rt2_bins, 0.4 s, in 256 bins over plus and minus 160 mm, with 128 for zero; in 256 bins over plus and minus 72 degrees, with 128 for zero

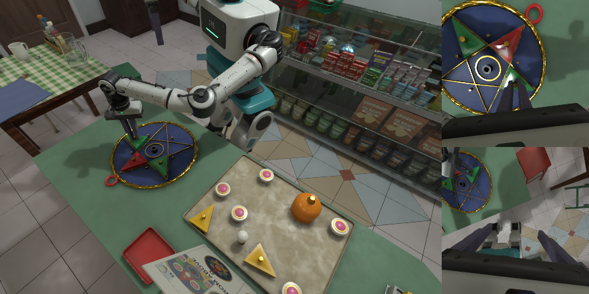R 332 -139 321, 0 0 -100, -17 -99 0, 128. L 573 105 53, 0 0 -100, 92 -39 0, 12. Base. Camera 568 815 731, -32 -55 -77, -87 49 1

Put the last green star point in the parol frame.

0 128 128 128 128 128 128 0 128 128 120 128 128 128 254 128 128 128
